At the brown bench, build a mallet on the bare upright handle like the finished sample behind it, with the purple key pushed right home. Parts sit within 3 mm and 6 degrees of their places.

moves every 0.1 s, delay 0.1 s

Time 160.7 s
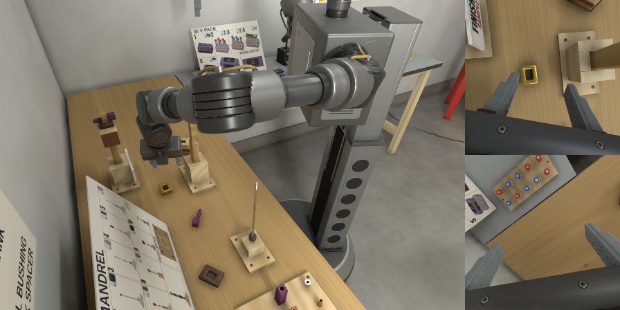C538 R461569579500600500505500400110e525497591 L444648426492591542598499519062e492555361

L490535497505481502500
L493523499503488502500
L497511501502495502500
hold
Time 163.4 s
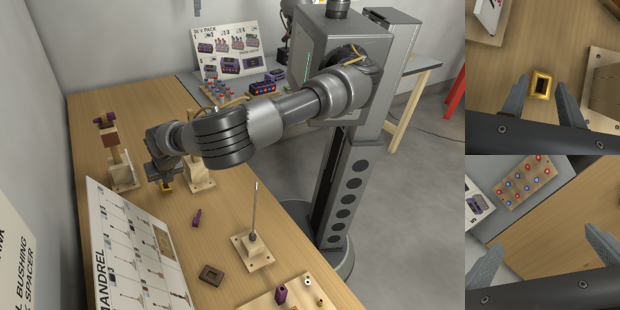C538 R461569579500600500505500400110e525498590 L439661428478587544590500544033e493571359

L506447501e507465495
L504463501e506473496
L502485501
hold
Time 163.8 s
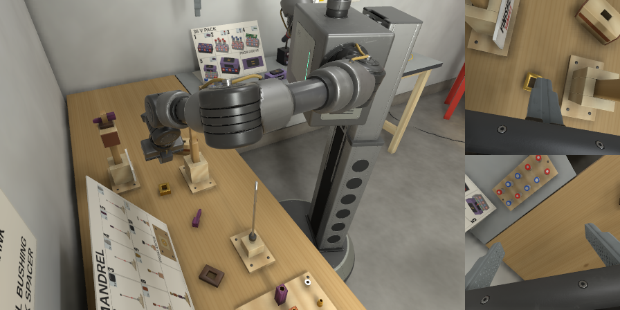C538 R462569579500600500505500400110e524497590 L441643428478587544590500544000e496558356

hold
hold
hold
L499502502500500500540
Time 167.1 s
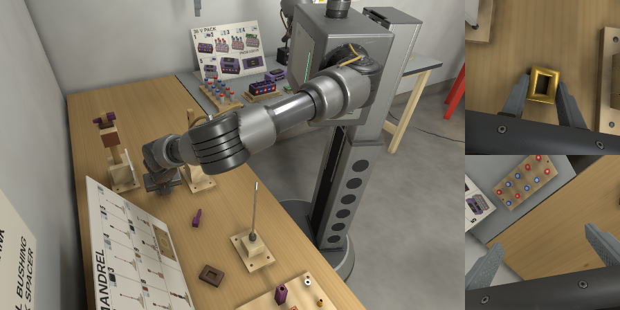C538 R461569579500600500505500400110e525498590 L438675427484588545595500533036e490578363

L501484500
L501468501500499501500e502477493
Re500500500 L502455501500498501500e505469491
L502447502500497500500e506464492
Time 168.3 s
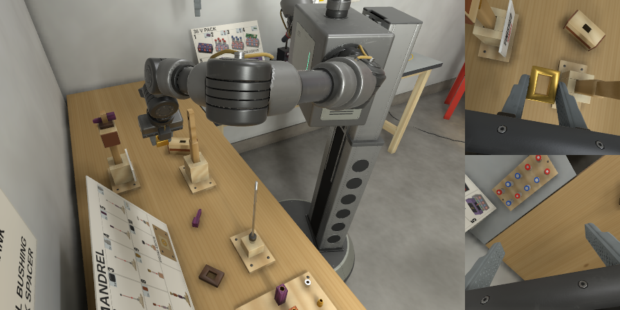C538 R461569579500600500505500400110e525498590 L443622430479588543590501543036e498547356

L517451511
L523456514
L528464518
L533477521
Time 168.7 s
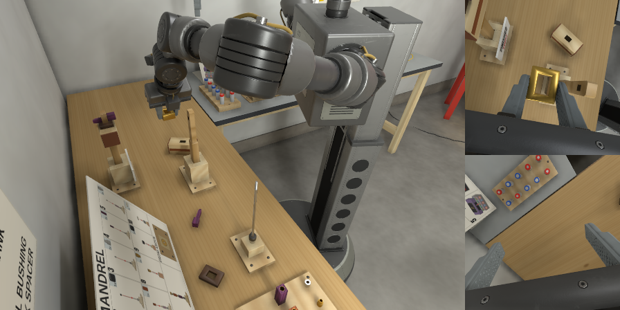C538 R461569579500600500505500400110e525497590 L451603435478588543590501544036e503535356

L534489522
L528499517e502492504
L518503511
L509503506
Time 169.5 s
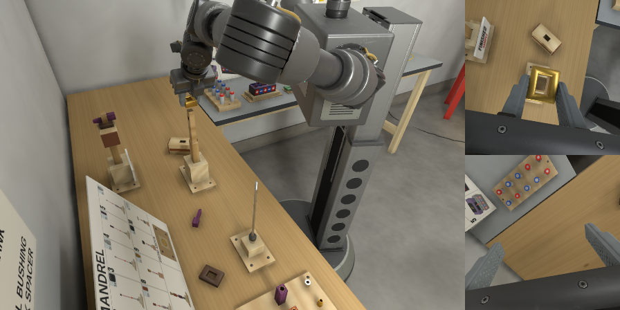C538 R461569579500600500505500400110e525498590 L464600444478588543590501544036e505529358

L501509500500500499500
L500511499
L499510499
L500510500
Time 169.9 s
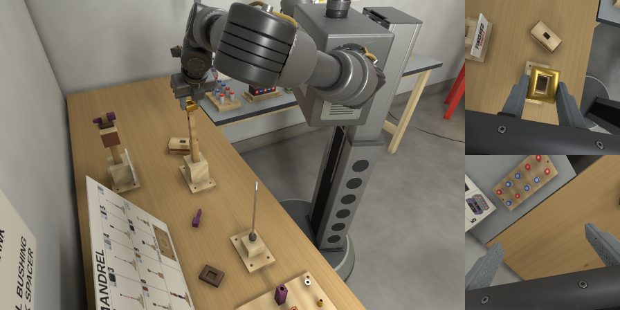C538 R461569579500600500505500400110e525498590 L464603443479588543590500544036e504531358

L501511500
L501517500
L500524500
L500530500
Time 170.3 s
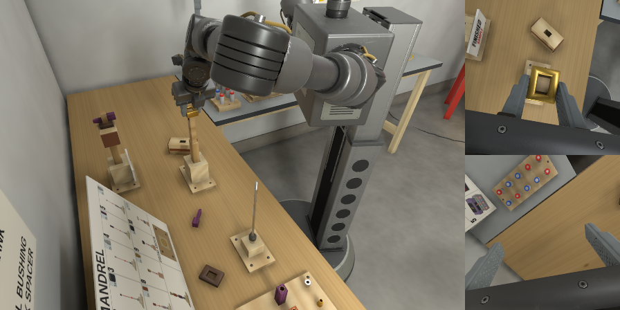C538 R462569579500600500505500400110e525498590 L465610444479588543590500544036e502534358

L500533500e491519500
L501534500e492519499
L501533499
L501529499
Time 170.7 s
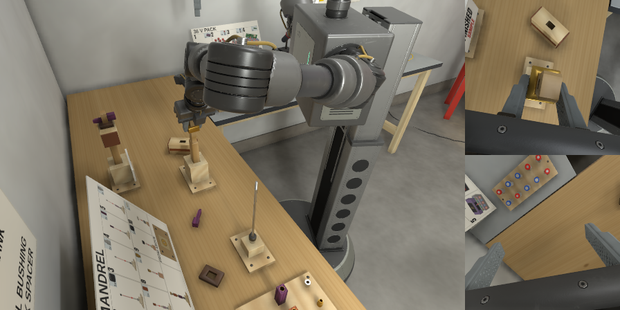C538 R461569579500600500505500400110e525498590 L465624444479588543590500544036e498542358

L500524500
L500516500
L500509500
L500504500
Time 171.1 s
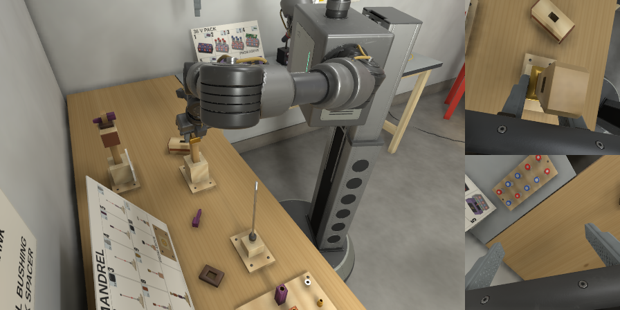C538 R461569579500600500505500400110e525498590 L464633444479588543590500544036e496550358

hold
L501501499
hold
L500501500500500500522
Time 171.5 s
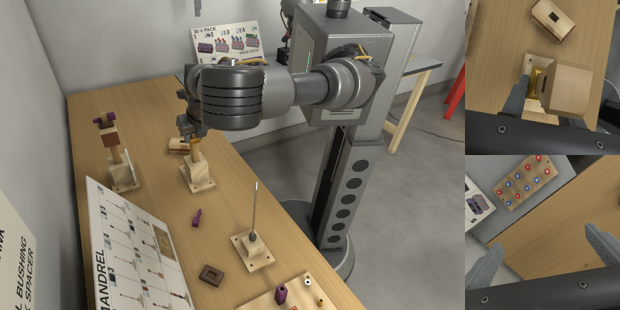C538 R461569579500600500505500400110e525498590 L465633444479588543590500544036e496551358

hold
hold
L500501500
hold
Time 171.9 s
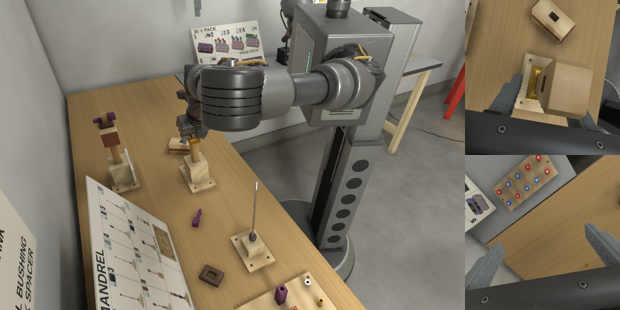C538 R461569579500600500505500400110e525498590 L465633444479588543590500544058e496551358

hold
L501498500
L500491500
L499481501500499499500
L497466505498492499500e502468510
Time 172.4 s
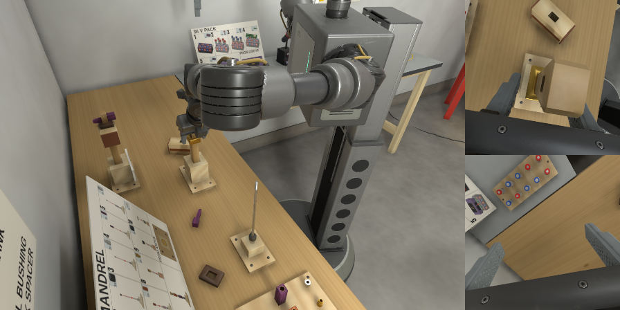C538 R461569579500600500505500400110e525498590 L465632444479588543590500544058e496550358

L495455510497485498518
L490456517496480498500
L485467523495479497500
L478484527495479496500
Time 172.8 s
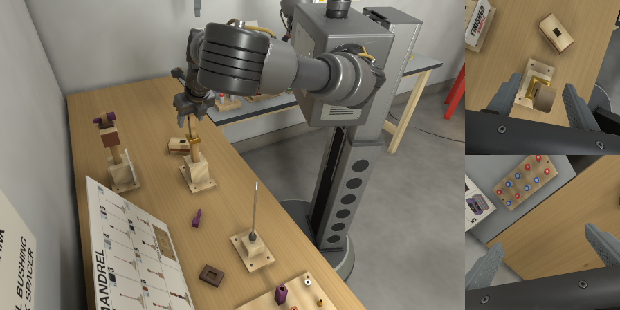C538 R462569579500600500505500400110e525498590 L462616447474589536580500559058e496536365

L474502530496479496500
L474521531497476496500
L477534532497473495500e475514566
L484543532497472494500
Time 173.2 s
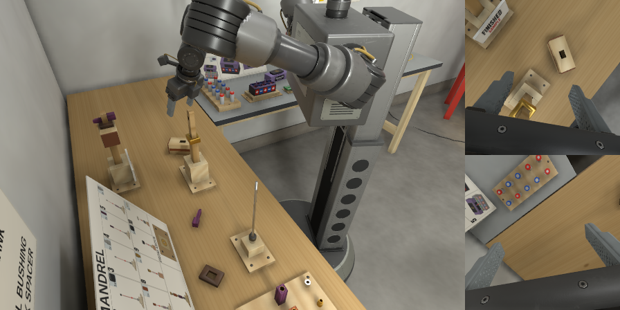C538 R461569579500600500505500400110e525498590 L453615459470593521558500582076e488531388

L490547531497473495500
L496550530498475495500
L499550528498477495500
L501551526499484497500
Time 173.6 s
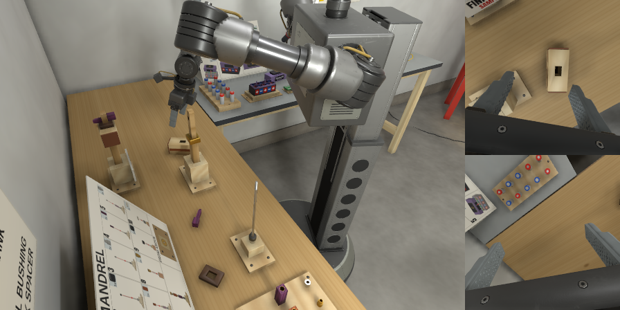C538 R461569579500600500505500400110e525498590 L448634473473596506522500597076e479542414

L502549523500492499500
L502540515500497500500
L500527507
L499513502
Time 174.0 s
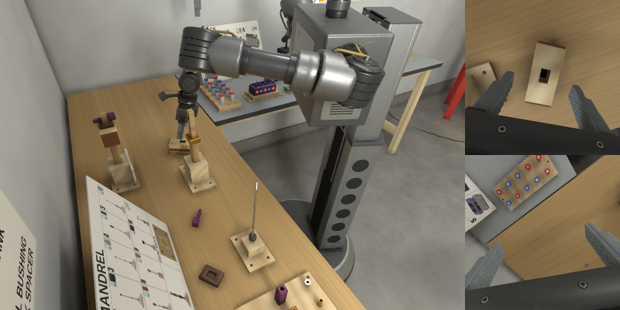C538 R461569579500600500505500400110e525498590 L448653482476597501506501600076e477558429

hold
hold
L501500500
L501501500
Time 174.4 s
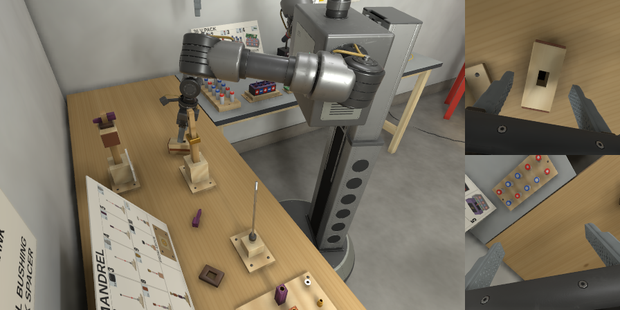C538 R461569579500600500505500400110e525498590 L448657482476597501507501600076e477561430

L500507500
L500515500e500507503
L499523501
L499526501
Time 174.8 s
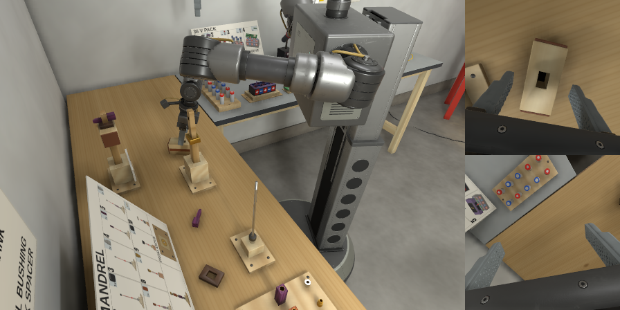C538 R461569579500600500505500400110e525498590 L448661483476597501507500600076e477562430

L498523501
L498517500500500500460
L499509500501500500460
L500504500501500500460
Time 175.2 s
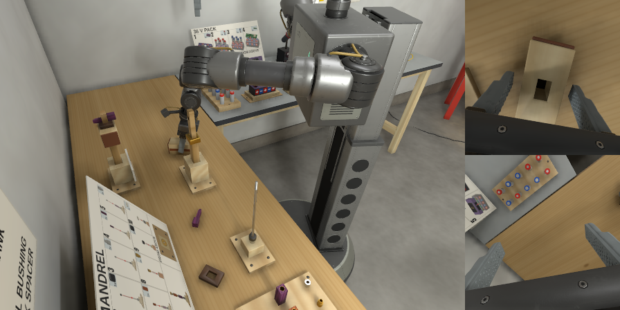C538 R461569579500600500505500400110e525498590 L447670483476597501507500600075e477569432

L500501499500500500460
L500501499500500500460
L500500500500500500490
L500500500500500500490
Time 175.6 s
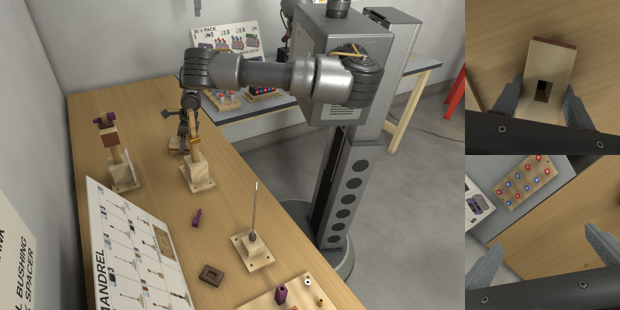C538 R461569579500600500505500400110e525498590 L447670483476597502507500600050e477570432

L500500500500500500490
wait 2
L501492499
L503481498500501500500
L508465496500506500500
L515453495500511500500
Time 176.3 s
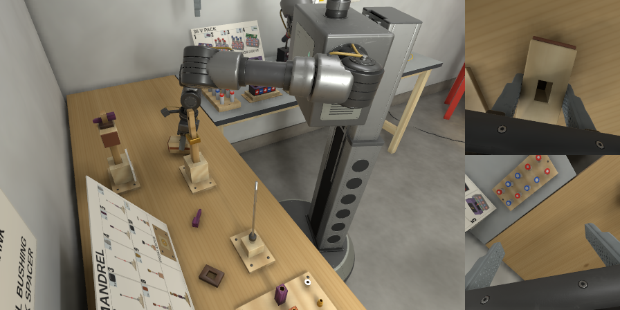C538 R461569579500600500505500400110e525498590 L447667483476597502507500600050e477567431

L520446492500514500500
L523446491500516500500e506452478
L525447490499518500500e508454475
L527449489499519499500e510458473
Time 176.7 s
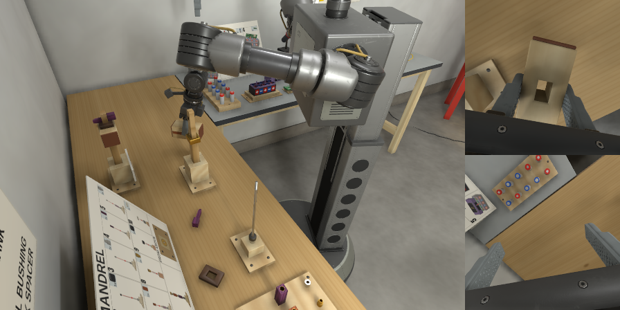C538 R461569579500600500505500400110e525498590 L455647480476597507525500597050e478550422

L528450487500520499500e513459472
L528450486500520499500
L528450483500520499500
L527451481500520500500
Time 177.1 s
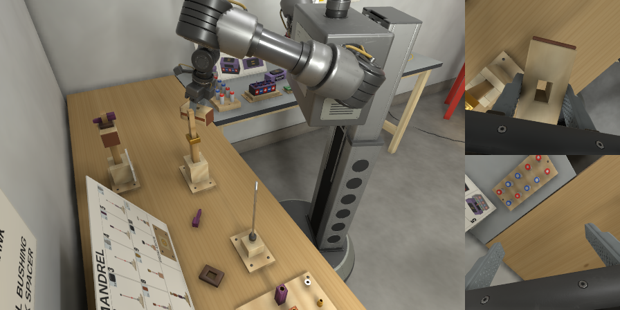C538 R461569579500600500505500400110e525498590 L466626475479597512551500586050e483533410

L524451477500520500500
L521453472499520499500
L514455465499520499500
L506460460500518499500e530482450
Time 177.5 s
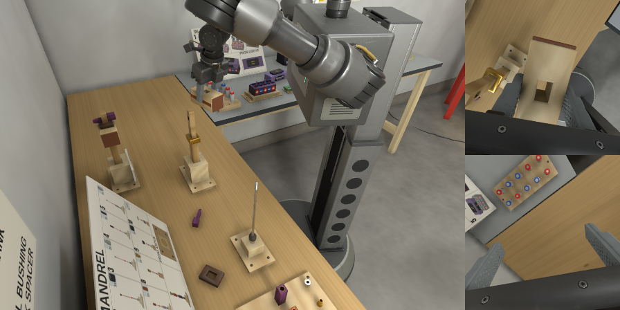C538 R461569579500600500505500400110e525498590 L476606465483597517573500568050e492520394

L497471457500516499500e527491452
L491482458500514500500e521500458
L491496468500510500500e512506471
L494504481500506500500
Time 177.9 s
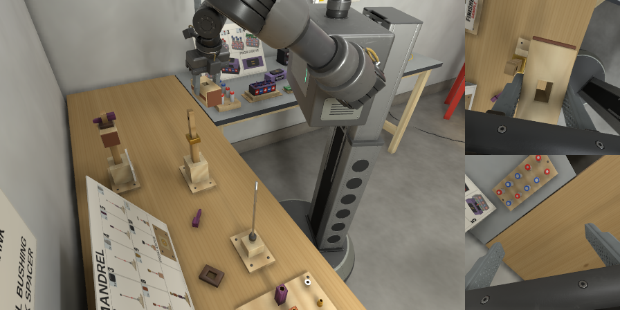C538 R462569579500600500505500400110e525498590 L476593448488597521587500549050e502516375

L498505492
L500501499500501500500
hold
hold
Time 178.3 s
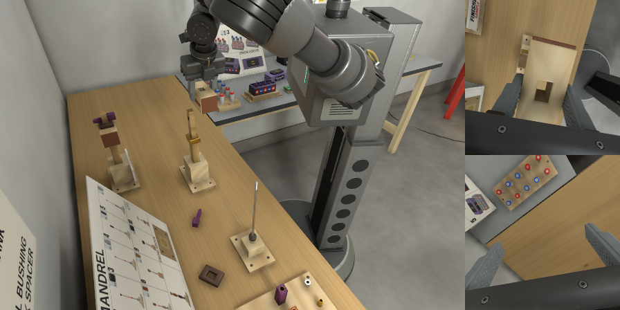C538 R461569579500600500505500400110e525498590 L474595443490597521590500544050e504518370

L491500500
L482502500
L476504501
L476506502500500501500
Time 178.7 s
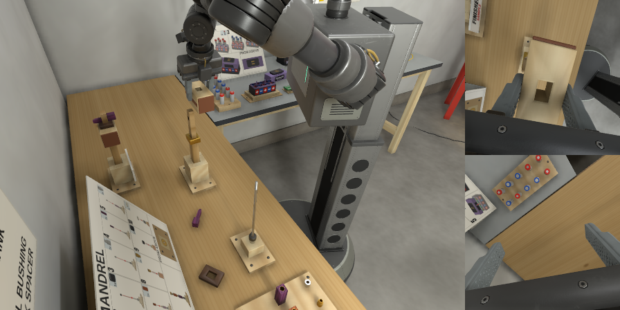C538 R462568579500600500505500400110e525498590 L471595443490597522590500544050e502519371

L484508501
L494511500
L500511500
L501512500
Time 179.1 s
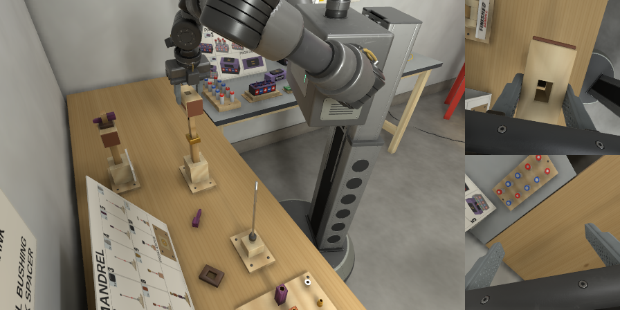C538 R461569579500600500505500400110e525498590 L464599444489597522590500544050e499522373

L501519500
L500527500
L500533500e490517500
L500535500e490518500
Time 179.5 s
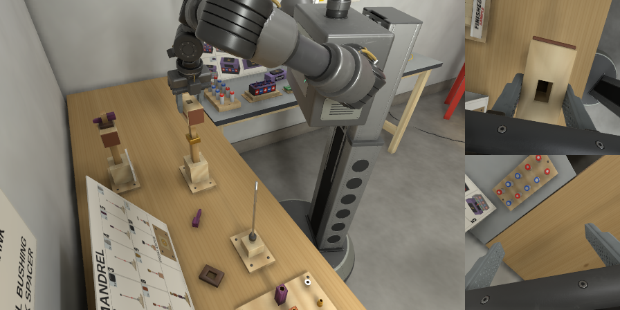C538 R461569579500600500505500400110e525498590 L464607444489597522590500544050e496527373

L501534499
L501529499
L501519500
L501511500
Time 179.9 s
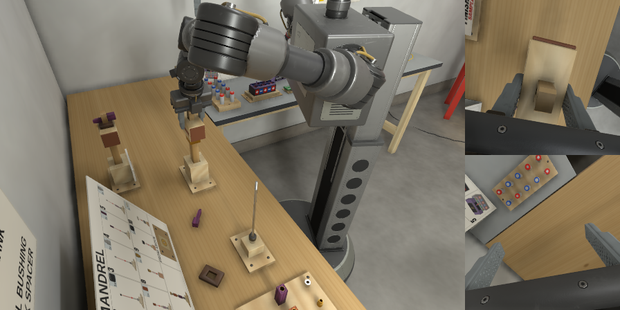C538 R461569579500600500505500400110e525498590 L464621444489597522590500544050e492534373

L500505500
hold
hold
hold
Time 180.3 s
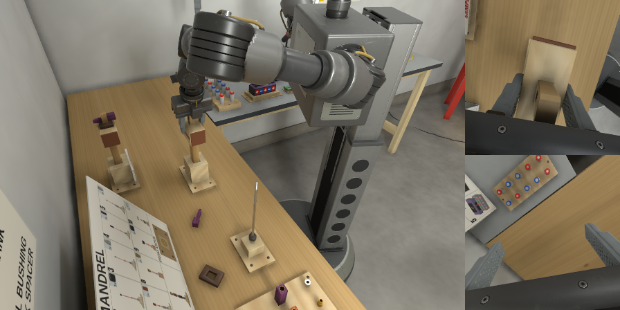C538 R462569579500600500505500400110e525498590 L464624444489597522590500544050e491537374

L500501500500500500522
hold
hold
hold
hold
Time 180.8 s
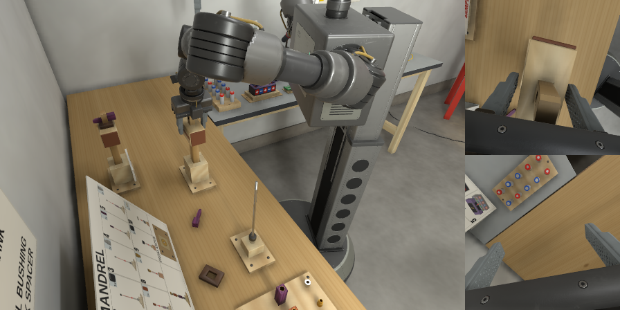C538 R461569579500600500505500400110e525498590 L464624444489597522590500544071e491537374

hold
L500499500
L501492499
L502483497
L506475490
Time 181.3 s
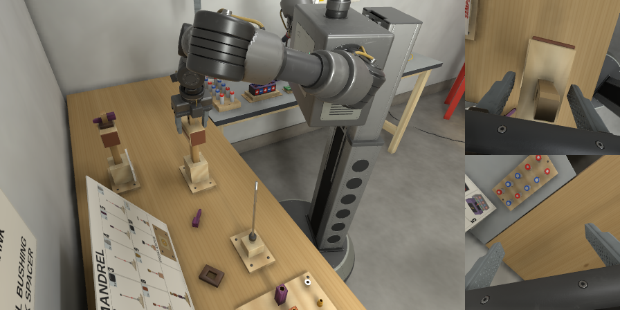C538 R461569579500600500505500400110e525498590 L464622444489597522590500544072e491536373

L511472482500500500494
L517478470
L522488459e530493462
L523500452500498499500e532501459
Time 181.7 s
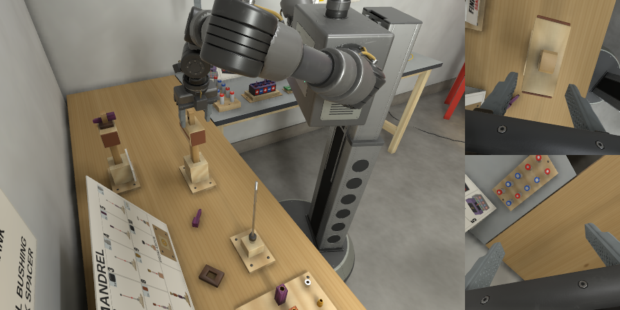C538 R461569579500600500505500400110e525498590 L470613435489597522590501544066e499530366

L521509449499496499500
L519516448497493498500
L517519448496491498500
L514522449496489497500
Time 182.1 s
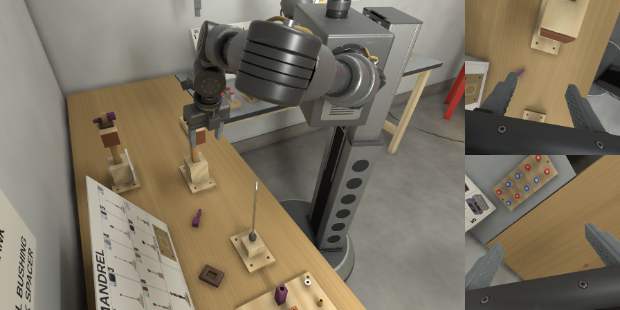C538 R461569579500600500505500400110e525498590 L478617413489598519586500550066e511534349

L512524449496488497500e525519473
L509526449496488497500e524519476
L507526449496488497500e523519479
L505528450496487497500
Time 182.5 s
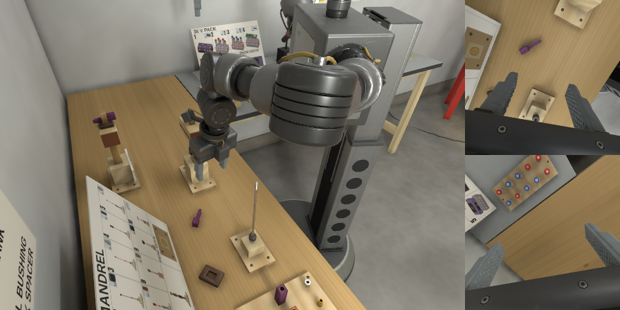C538 R461569579500600500505500400110e525498590 L482627392490599512577500564066e522542337

L503529450496487496500
L502531451496487496500
L500532452496487496500
L499533454497488497500
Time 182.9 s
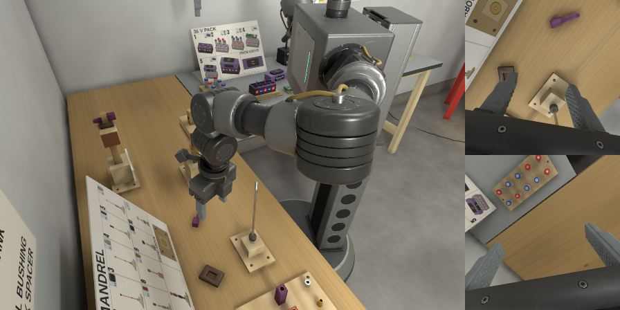C538 R461569579500600500505500400110e525498590 L484639371494600506564499577066e530551329

L498535456497488497500e504515496
L497537460497489497500e501516497
L497537466497491497500e498521498
L498531476498493498500
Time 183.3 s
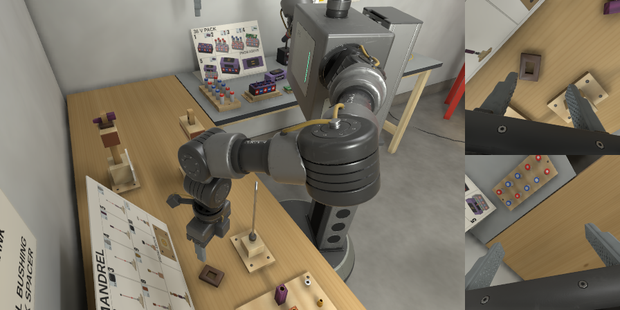C538 R461569579500600500505500400110e525498590 L483654354499600501550499587066e533558327

L499521487499496499500
L500511495499498500500
hold
hold
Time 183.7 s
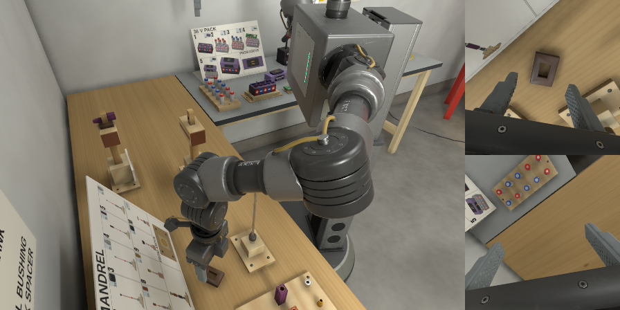C538 R461569579500600500505500400110e525498590 L483662348500600500545500589066e531564327

hold
hold
hold
L500507500
L501514501
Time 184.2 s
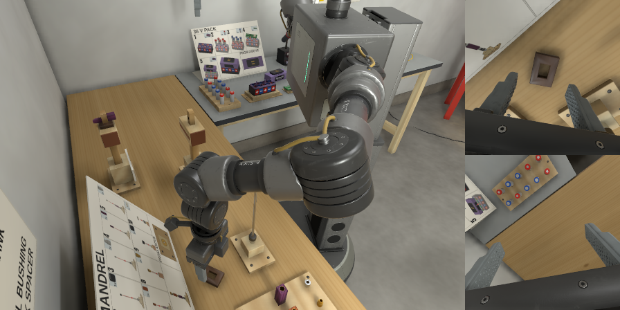C538 R461569579500600500505500400110e525498590 L482662348500600500545500589066e531564327

L501523501500499500500e497517500
L501528501e497521501
L501525500
L501517500500500500460
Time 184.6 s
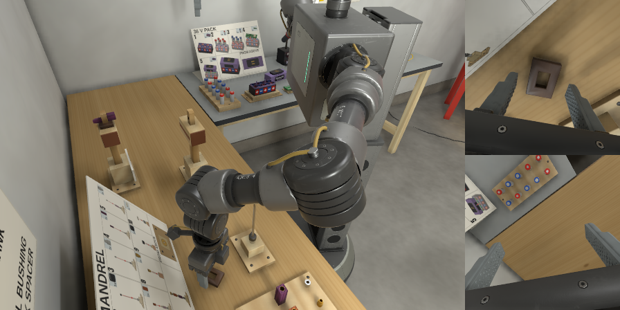C538 R461569579500600500505500400110e525498590 L483672349500600500544500590066e530570327

L500509500500500501460
L501504501500500501460
L500501501500500500460
L500500500500500500460
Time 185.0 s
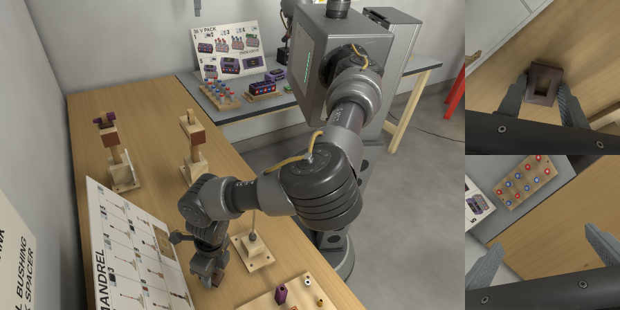C538 R461569579500600500505500400110e525498590 L483676349500600500544500590039e529572328

L500500500500500500490
L500500500500500500490
L500500500500500500490
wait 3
L500493502
L500483505
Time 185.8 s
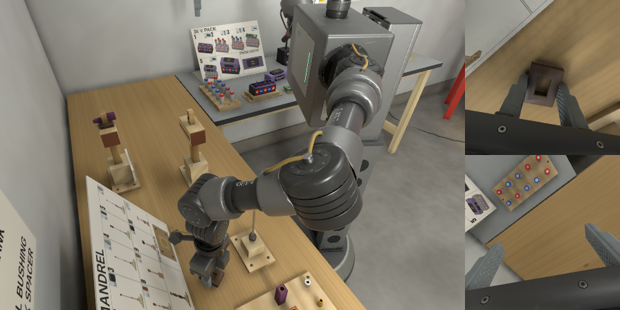C538 R461569579500600500505500400110e525498590 L483676349500600500544500590039e529572328

L498471515
L496462524
L494457532500503499500
L493457535500505499500
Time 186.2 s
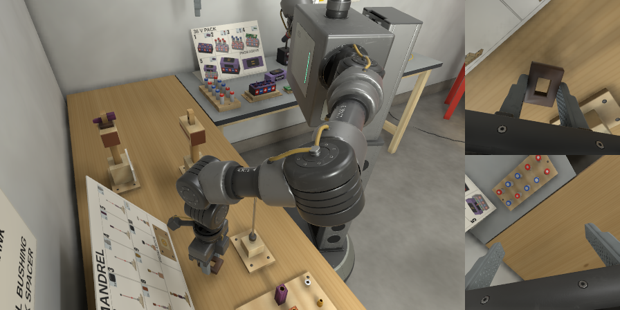C538 R461569578500600500505500400110e525498590 L482665354499600500544501590039e529568328

L492458537500508499500e481475512
L491459538500509500500e478469516
L491460538500510500500e477466519
L491460539500510499500e477462522
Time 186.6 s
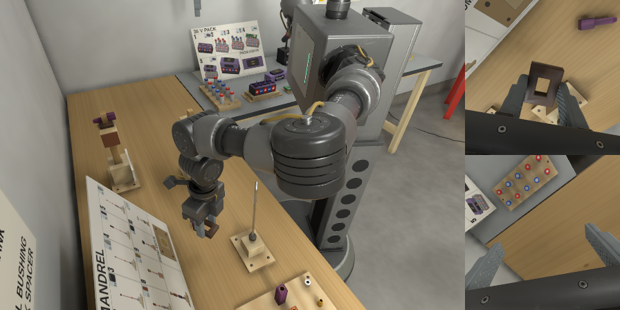C538 R461569579500600500505500400110e525498590 L479648369499600500553501585039e522558332

L491462539500510499500e478464525
L490461540501511500500e481465526
L490462540501511500500e483462529
L490462540500511500500e483463532
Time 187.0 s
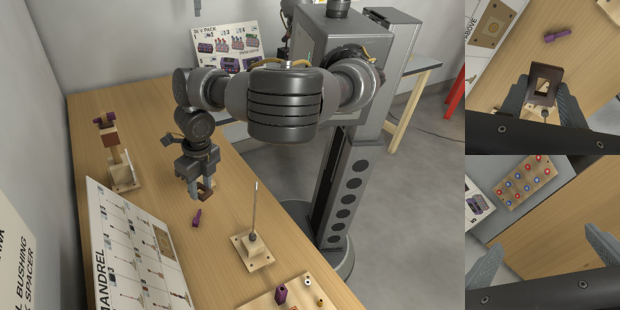C538 R461569579500600500505500400110e525498590 L475631386499600500565501576039e513543342

L491463540500511499500e484468532
L490464542500511499500e485473532
L490466543501511500500e489469536
L490467544501511500500e492466540
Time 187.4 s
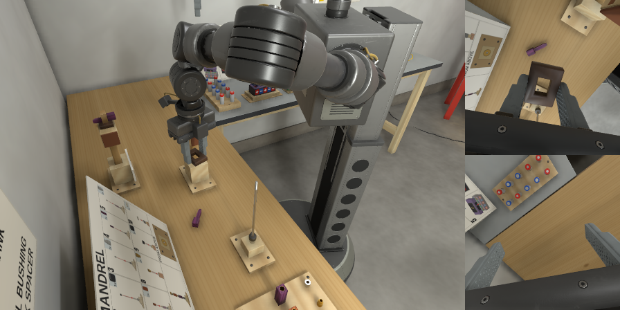C538 R461569579500600500505500400110e525498590 L471616402500600500576500565039e507529356

L491469545500511500500e491470540
L491473546500510500500e489478540
L490479548500509500500
L491487547501508500500
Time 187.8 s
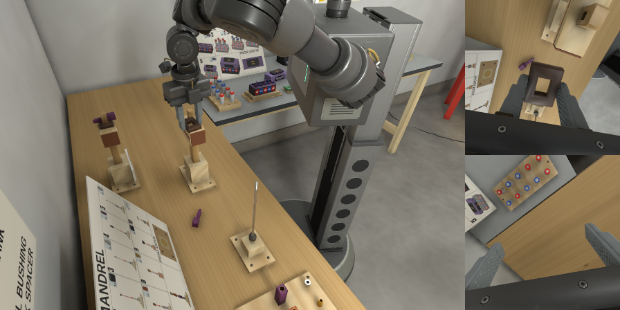C538 R462568579500600500505500400110e525497590 L467603421500600500585500552039e503517373

L493496537501506500500
L495501524500504500500
L498502511
hold
